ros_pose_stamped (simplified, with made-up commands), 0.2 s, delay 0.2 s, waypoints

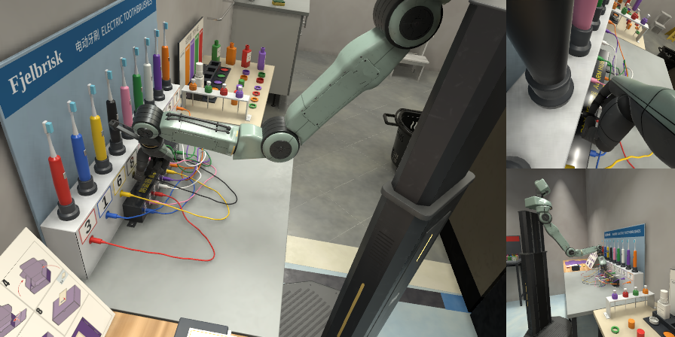R 523 419 92, 0 35 -94, 49 -82 -30, 0, tips 23 41 128, 25 67 131, 8 54 76, -13 51 67. Base. Camera -314 815 844, 55 -58 -60, -66 -75 11
pose: {position: {x: 0.5230, y: 0.4190, z: 0.0916}, orientation: {x: -0.952, y: -0.251, z: -0.045, w: 0.170}}
gripper: {position: 0.0001}
thumb: {thumb_x: 0.0228, thumb_y: 0.0410, thumb_z: 0.1285}
index: {index_x: 0.0246, index_y: 0.0667, index_z: 0.1310}
middle: {middle_x: 0.0083, middle_y: 0.0537, middle_z: 0.0757}
ring: {ring_x: -0.0133, ring_y: 0.0513, ring_z: 0.0669}
base: {forward: 0.0000, left: 0.0000, turn_left: 0.000}

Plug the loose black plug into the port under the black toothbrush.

pose: {position: {x: 0.5298, y: 0.4237, z: 0.0916}, orientation: {x: -0.944, y: -0.233, z: -0.123, w: 0.200}}
thumb: {thumb_x: 0.0231, thumb_y: 0.0463, thumb_z: 0.1262}
index: {index_x: 0.0249, index_y: 0.0623, index_z: 0.1293}
middle: {middle_x: 0.0083, middle_y: 0.0531, middle_z: 0.0760}
ring: {ring_x: -0.0133, ring_y: 0.0511, ring_z: 0.0673}
base: {forward: 0.0002, left: 0.0000, turn_left: -0.001}
